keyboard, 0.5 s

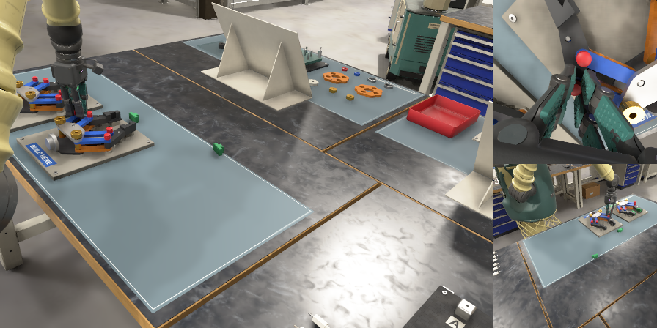R -433 580 1125, 0 100 1, -17 1 -99, 11. Base. Camera 648, 5 54 84, 100 -9 0

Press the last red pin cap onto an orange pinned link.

> f12 x11
